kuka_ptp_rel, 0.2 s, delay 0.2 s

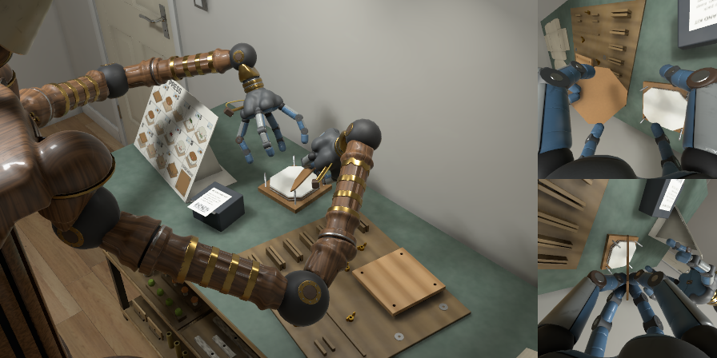R joints 55 65 -68 96 97 -81 -29, 744 -193 233, 14 69 -71, 38 62 68, 6, tips 0 -13 179, 13 1 179, 1 13 178, -13 -1 178. L joints 31 75 -76 86 102 -77 5, 736 -31 213, -11 -60 -79, -71 60 -36, 152, tips 0 86 179, 85 0 179, 0 -86 179, -86 0 179. Torso joints 292. Base. Camera -179 -1156 1193, 49 63 -60, 76 -64 -5

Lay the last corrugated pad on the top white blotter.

R: PTP_REL {A1 -0.20, A2 0.42, A3 -1.19, A4 3.34, A5 -0.47, A6 1.49, A7 13.82}
R: GRIP(0.0)
L: PTP_REL {A1 0.23, A2 -0.82, A3 0.55, A4 0.39, A5 0.63, A6 0.00, A7 -1.97}
L: GRIP(152.1)
